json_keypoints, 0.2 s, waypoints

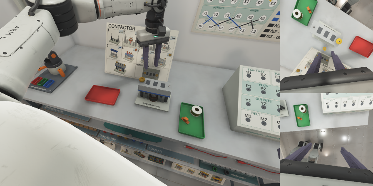R 350 -267 254, 0 0 -100, 0 -100 0, 128. L 594 233 172, 1 0 -100, -77 64 -1, 43. Base. Head 29 49. Camera 138 38 532, 57 32 -76, 49 -87 0
{"right": {"points": [349.7, -266.8, 374.0, 349.6, -192.7, 254.1, 349.7, -340.7, 254.0]}, "left": {"points": [592.5, 233.0, 291.8, 569.6, 253.0, 171.6, 618.0, 212.8, 172.1]}, "base": [0.0, 0.0, 0.000], "head": [0.513, 0.860]}

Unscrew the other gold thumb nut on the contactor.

{"right": {"points": [349.7, -266.9, 374.3, 349.7, -192.8, 254.3, 349.8, -340.8, 254.2]}, "left": {"points": [574.2, 233.4, 312.8, 561.0, 261.9, 192.8, 589.0, 205.5, 192.9]}, "base": [-0.2, 0.0, 0.000], "head": [0.512, 0.859]}
